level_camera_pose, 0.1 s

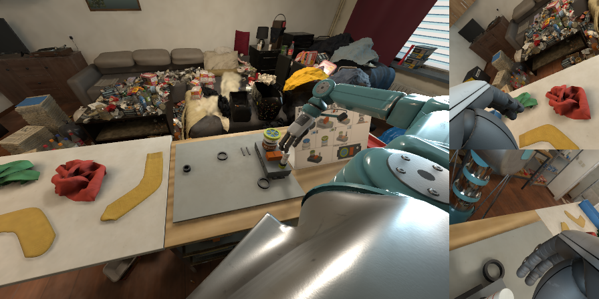R 265 415 436, -1 100 2, -85 0 -53, 42, tips 15 19 124, 21 75 125, 4 75 125. L -456 69 55, 0 100 0, 67 0 -75, 96, tips 15 12 123, 21 -106 124, 4 -106 125. Head -42 45. Camera 595, 0 70 71, 100 0 0
R566604359499600502415500447042t500500500i500500500m500500500 L386517264500600500567500425096t500500500i500500500m500500500 E500500

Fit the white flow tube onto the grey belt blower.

R568598361499600501415500447047t501497500i500503500m500503500
